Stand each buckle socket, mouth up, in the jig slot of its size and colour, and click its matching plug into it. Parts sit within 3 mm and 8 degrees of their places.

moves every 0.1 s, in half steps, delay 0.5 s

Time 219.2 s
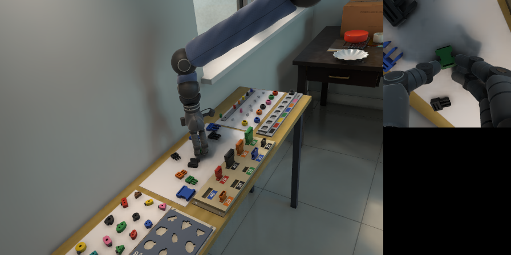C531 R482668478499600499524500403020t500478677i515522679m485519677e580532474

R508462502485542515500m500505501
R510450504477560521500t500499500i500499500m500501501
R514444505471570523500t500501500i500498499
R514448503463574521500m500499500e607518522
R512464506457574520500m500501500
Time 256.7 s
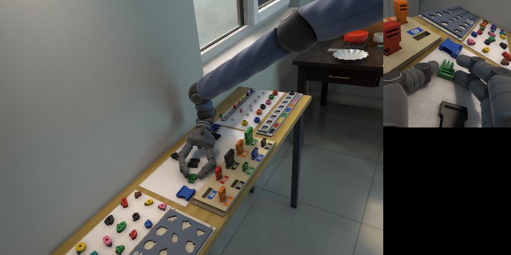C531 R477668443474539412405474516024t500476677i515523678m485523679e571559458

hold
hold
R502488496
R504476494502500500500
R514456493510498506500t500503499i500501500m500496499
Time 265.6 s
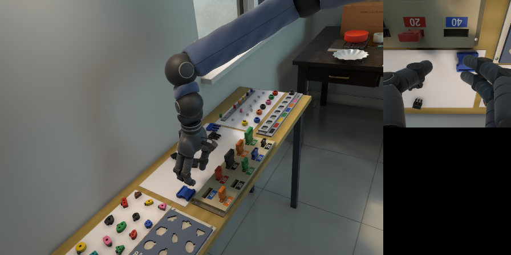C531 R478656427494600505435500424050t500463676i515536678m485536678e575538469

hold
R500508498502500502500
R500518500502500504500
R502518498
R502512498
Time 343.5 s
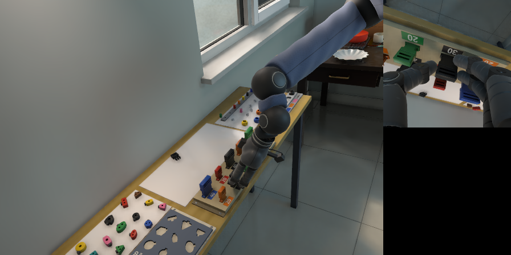C531 R515658422463589526462511408031t500471677i515520677m485529678e625555477

R450462546486520497500t500505500i500498501m500494500
R426476565482530497500t500504499i500498500m500496499e460474506
R415490577480536495500t500501500i500499500m500498500
R409500584480540493500t500502499i500498499m500497499
R409510584480540493500t500507499i500495499m500494499
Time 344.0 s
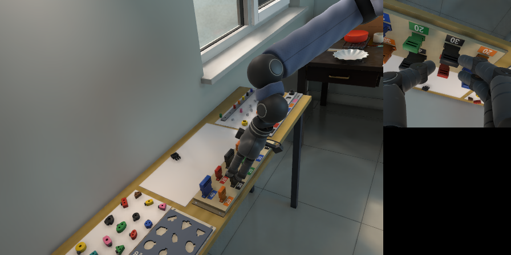C531 R514649424464590525460510409039t500468677i515528678m485531679e623552478

R411524583482540493500t500500501i500500501m500499500
R411534583484542493500t500504499i500497499m500497499
R409540582486542491500t500498501i500501501m500502501e399504468
R411542579488540490500e385482466
R417540575490538492500e376474461
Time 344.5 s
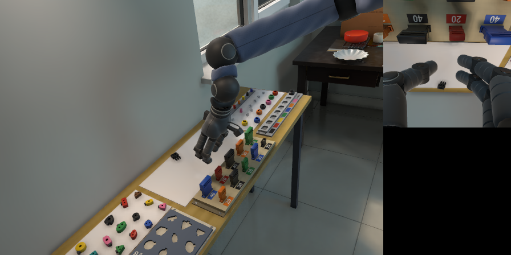C531 R492647444475595518434497425031t500472676i515526677m485526678e610547478

R426534567492534492500t500499500e380464457
R448522550496524494500e402468460
R467510533500516498500e435486468
R488504512502508500500
R500500502
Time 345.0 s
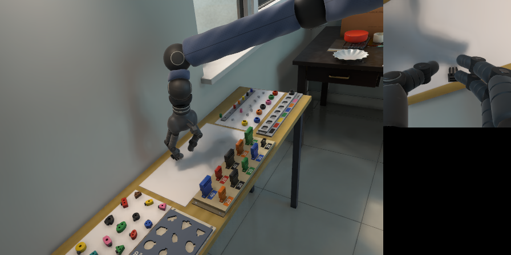C531 R468658466490599509411495456028t500474677i515525678m485525678e584548470

hold
hold
hold
hold
R500498496
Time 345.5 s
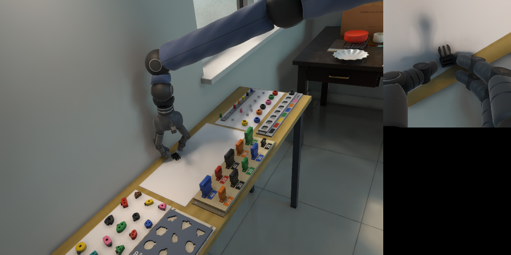C531 R458663476496600506404497472029t500473677i515526678m485525678e564541462

R498498498
R500496498
hold
hold
R500498498
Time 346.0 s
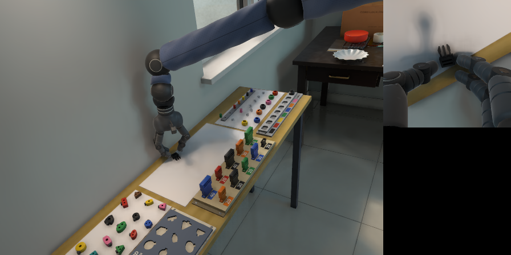C531 R457664476495600507404497471029t500473677i515526678m485525678e564542462

R502504498
R502510498
R502514498
R502512498
R502508498
R502504498
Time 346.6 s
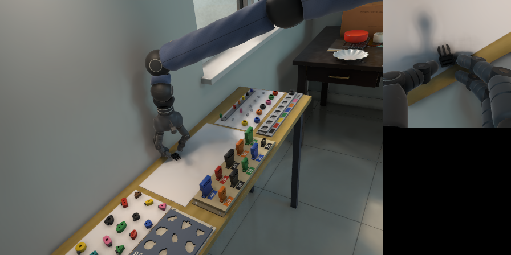C531 R457664477495600507404497472029t500473677i515526678m485525678e564542462

hold
Rt500504500i500495500m500495500
Rt500505500i500494500m500494500
Ri500494500m500494500
Rt500501500i500499500m500495500
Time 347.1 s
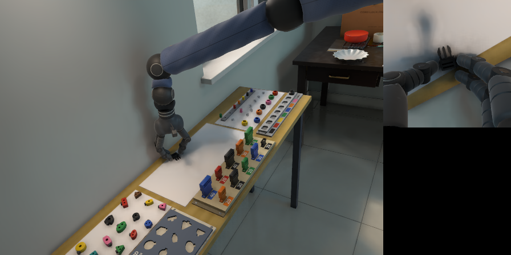C531 R457667477495600507404497472029t500473677i515526678m485525678e563544461

Rt500502499i500497499m500498499
Rt500504499i500496499m500499499
Rt500505499i500495499m500498499
hold
hold
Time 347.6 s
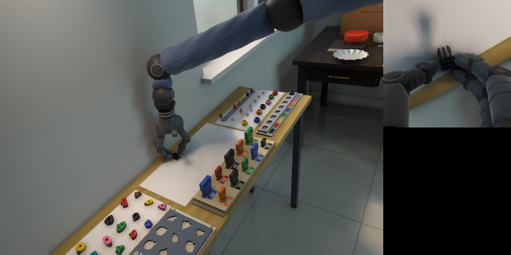C531 R457667477495600507404497471021t500477677i515522679m485519678e563544461

hold
R502498496
R502496496
R502490498
R506484498500502500500
R518480497500516500500
R536480497500536500500
R562488498498560500500t500503499i500494498
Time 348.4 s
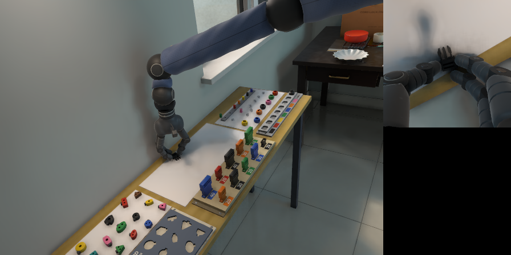C531 R457667477495600507404497472018t500478677i515522679m485516677e563544461

R582496499498580500500e561522524
R592502499498588498500e563524522
R592504497498590498500e565528518
R588508497500588498500e563530514
R582508497502582498500e556524512
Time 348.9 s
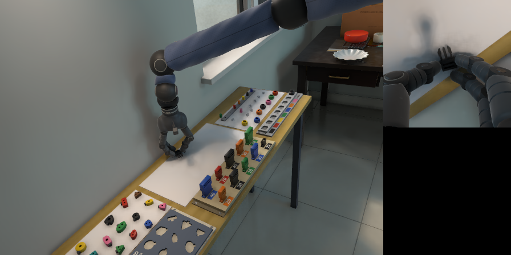C531 R463664477496600507401497490018t500478677i515523679m485516677e568544463

R562506496502562498500e538506511
R540504498502540498500e516490509
R518500499500520498500e500488504
hold
hold
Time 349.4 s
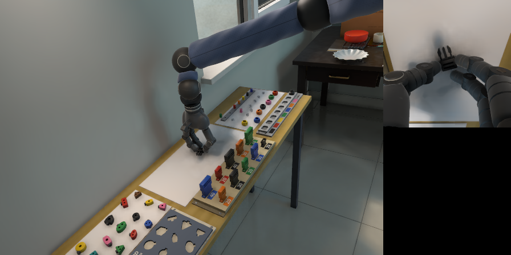C531 R487666477502600507425497566018t500478677i515522679m485516677e588550470

hold
hold
hold
Rt500502499i500497499
R500494496t500501500i500499500e494488502
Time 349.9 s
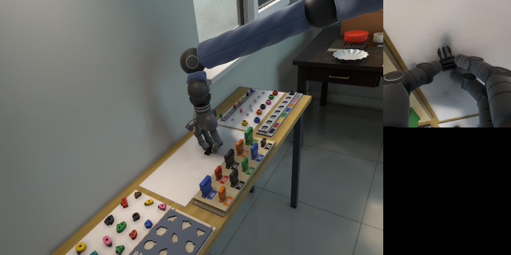C531 R495667477505600507444497583018t500478677i515522679m485516677e594549473

Rt500499500i500501500m500502500e492482504
R500492498500500502500t500497500i500503500m500503500
R502488498496498504500t500496500i500504500m500505500e508490506
R502480500490494508500t500494500i500505500m500508501
R502478502481488515500t500496500i500503500m500508501
R504482502471482521500t500500499i500499499m500504500
R504486502467478527500t500502500m500501500
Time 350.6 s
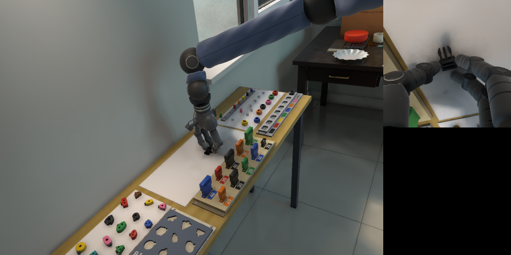C531 R495667477505600507444497583021t500477677i515524679m485517677e593547474

R504494502467476531500t500501500
R504498504467476533500
R504500504467478535500i500499500
R504500502467478537500e534520499
R506502502469480537500
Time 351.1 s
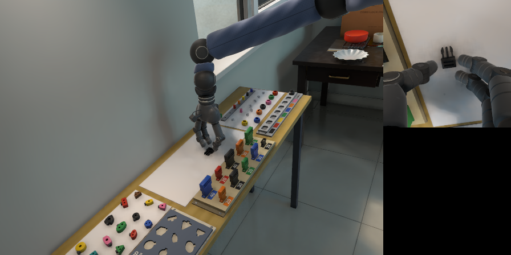C531 R495663477493599490436503577031t500472676i515527678m485525678e602545477

R504502502469480539500
R504504502472482541500
R502506502474484543500
R504508500474486541500
R502506500476488541500
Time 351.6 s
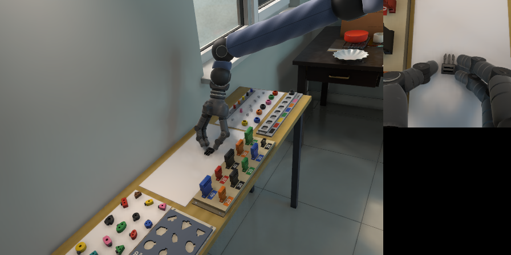C531 R495663477470586458420501560030t500473677i515525678m485525678e616548479

R502506498477490539500
R502504498483492529500
R500500498491496518500
hold
R504498494498500502500
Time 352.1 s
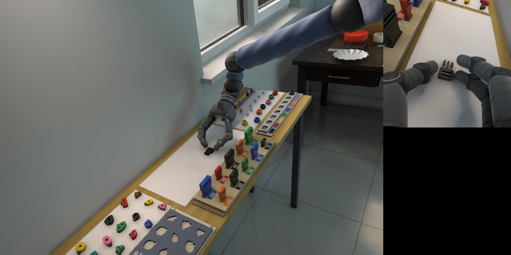C531 R495664478452557433414484548030t500473677i515525678m485525678e616556475

R504496494
hold
hold
hold
R502496492
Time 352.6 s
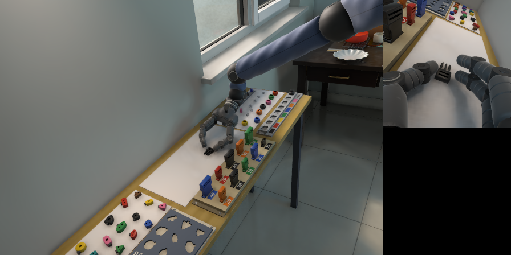C531 R495665479446539425416473546029t500473677i515525678m485525678e606561471

hold
hold
hold
R504508494500504500500
R506516494502510498500
R506512496
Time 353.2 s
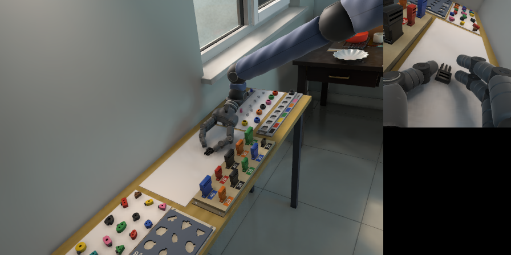C531 R495665478447539425416473546029t500473677i515525678m485525678e606561471

R504504498
hold
hold
hold
Rt500503500i500496500m500496500
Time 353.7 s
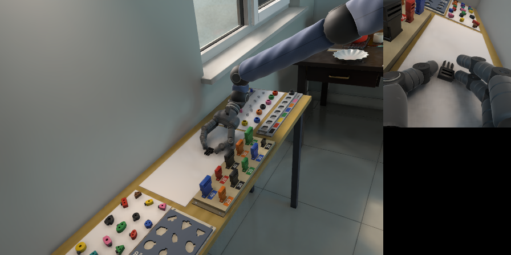C531 R496668478444540427417473549029t500473677i515525678m485525678e609563471

Rt500504500i500495500m500495500
Rt500504500i500495500m500495500
Rt500499500i500495500m500499500
Rt500501500i500499500m500499500
Rt500503499i500499499m500497499
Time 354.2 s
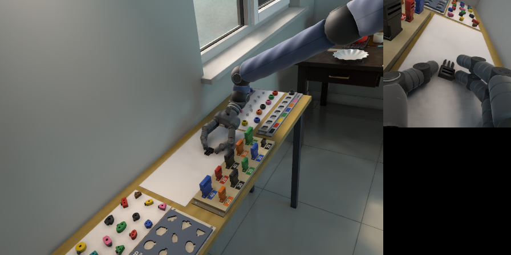C531 R496668478444539427417474550029t500474676i515525678m485525678e610564470

hold
Rt500503499i500499499m500496499
hold
hold
R502488496
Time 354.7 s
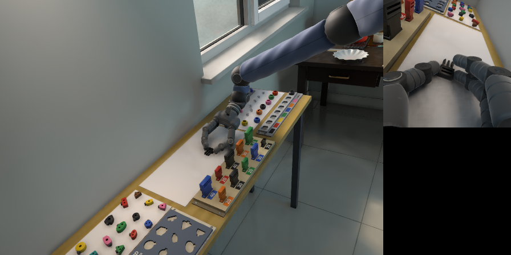C531 R496668478444539427417473550022t500476676i515519678m485522678e610564470

R504476494502500500500
R514454491512498506500
R528436491526494509500t500502500
R544426490543488512500
R554426486555482516500e627462515
R560426488565478518500e623456513
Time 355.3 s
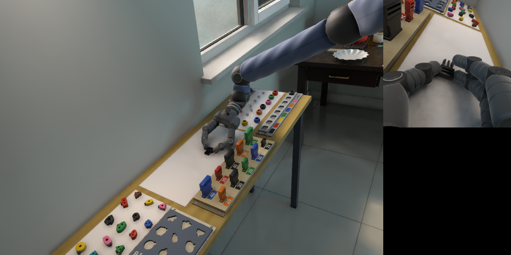C531 R496667478444540428417473550020t500477676i515518677m485522678e611564471

R562430488569474517500
R562442488569470513500
R563462486566466509500
R563478484566464507500
R563488484566462503500
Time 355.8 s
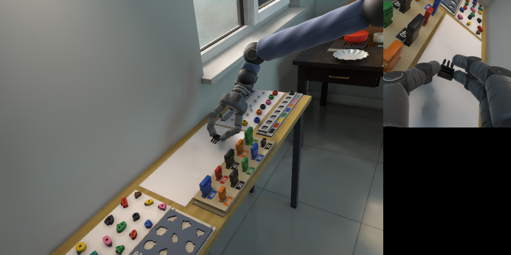C531 R506651476445558440418450527021t500477677i515518677m485522678e640556477

R563498484564460500500
R565506484564458496500
R563514484564458492500
R563520482562458488500
R561524484557458484500
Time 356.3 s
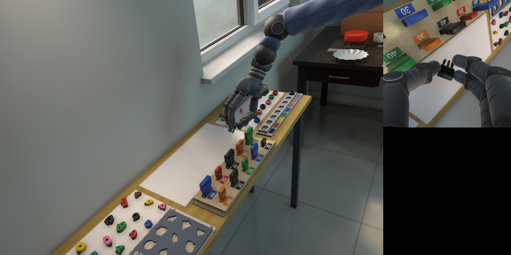C531 R523641474451582470426443465021t500477677i515518677m485522678e666538480

R557524484553460482500
R542520486541470484500
R528514491528482489500
R514510493514492493500t500503499
R504510496
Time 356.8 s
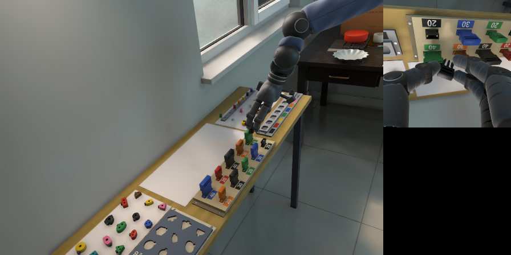C531 R541645471461592505449483416021t500477677i515518677m485522678e676531479

R500508498
R500506498
R500502498502500500500
hold
hold
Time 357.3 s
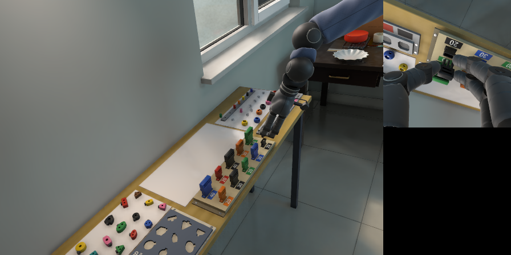C531 R549650470468592523467512406020t500477676i515518677m485522678e678532478

hold
hold
R500496498
R500496500
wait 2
R500496498
hold
Rt500504499i500499500m500495499
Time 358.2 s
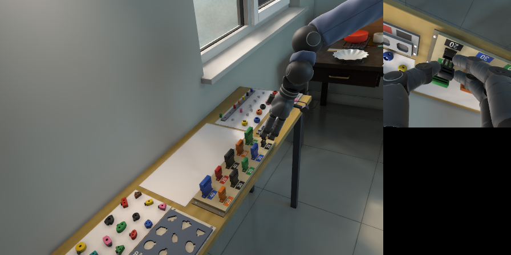C531 R549651470468592524467513407020t500477676i515518677m485522678e677533478

R500502496502500498500t500505498i500498500m500494498e494496504
R500506496t500505498e492500502
R500506496i500498500m500493498
R502506496
R502506496
R502508496
R500508496
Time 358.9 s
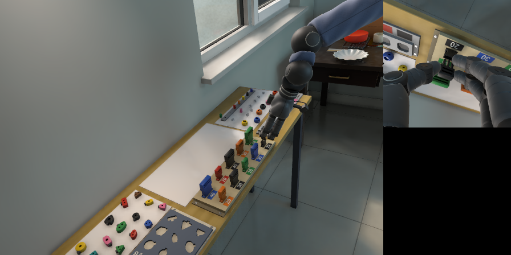C531 R549652470468592525467514407019t500478676i515517677m485522678e676533478

R500508498
R500508498
R500508498
R500506498
R500508496
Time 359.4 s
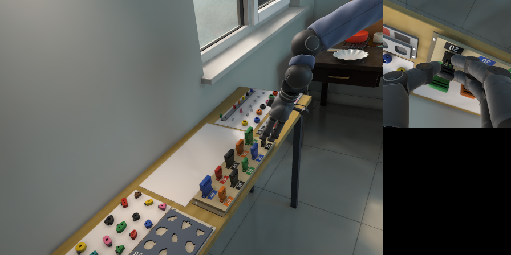C531 R549655470469592525467514407018t500478676i515516677m485522678e676534478

R500508496
R500508496
R502508498
R500496498t500505499m500492498
Rt500507498i500498499m500491497
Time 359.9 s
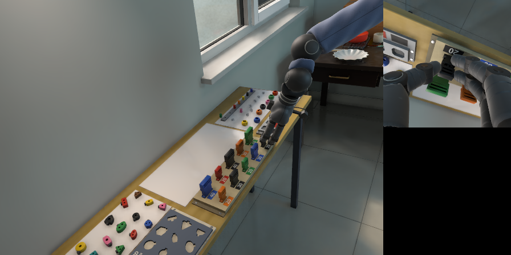C531 R549658470469592525467514407018t500478676i515516677m485522678e675535478

hold
hold
R502496496
hold
Rt500505498m500492497
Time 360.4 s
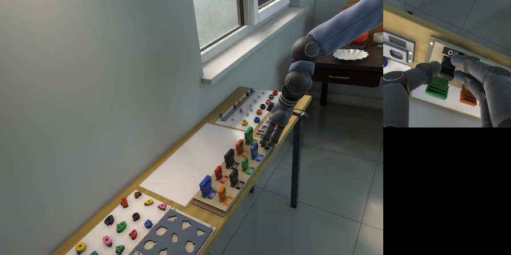C531 R549659470469592525467514407018t500478676i515516677m485522678e675536478

R500498498t500504499i500501501m500492498
R500502498
hold
Rt500506499i500499500
Rt500507498i500498499m500491497
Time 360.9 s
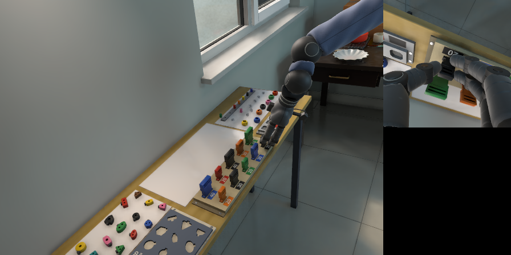C531 R549659470469592525467514407017t500479676i515514676m485522678e675536478

Rt500509497i500497499m500490497
hold
Rt500504499i500499500m500495499
Rt500499500i500502500m500501500
R502498496t500498500i500504501m500502500
R502496496t500499500i500502501m500499500
R500488498t500499500i500502501m500501500
R500478498t500496500i500504500m500503500
